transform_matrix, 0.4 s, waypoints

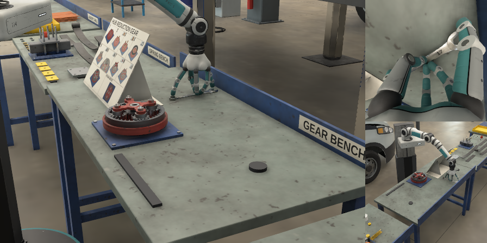R 638 398 19, 0 1 -100, 65 -76 0, 7, tips 0 -10 145, 90 -29 145, 6 11 146, -6 10 146, -89 -29 145. Base. Camera 903 -1338 584, -17 91 -37, 98 18 -2
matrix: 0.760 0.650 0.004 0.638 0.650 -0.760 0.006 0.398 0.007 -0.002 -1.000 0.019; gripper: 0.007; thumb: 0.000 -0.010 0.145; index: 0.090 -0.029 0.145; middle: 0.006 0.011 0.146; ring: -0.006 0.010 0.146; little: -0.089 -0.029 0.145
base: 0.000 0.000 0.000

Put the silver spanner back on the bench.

matrix: 0.760 0.650 0.004 0.638 0.650 -0.760 0.006 0.398 0.007 -0.002 -1.000 0.017; gripper: 0.027; thumb: 0.000 -0.023 0.147; index: 0.110 -0.036 0.132; middle: 0.013 0.018 0.147; ring: -0.013 0.018 0.147; little: -0.110 -0.036 0.132
